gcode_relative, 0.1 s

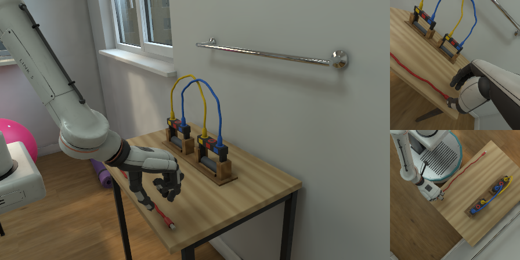R 416 -306 84, 10 -3 -99, 99 3 10, 34, tips 21 39 177, 34 94 178, 9 95 178, -14 57 94, -31 56 85. Base. Camera 113 -888 550, 55 74 -39, 79 -61 -4

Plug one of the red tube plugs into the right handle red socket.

G91 G1 X-2.1 Y-2.6 Z-4.4 A1.0 B1.5 C-1.9 S34.3
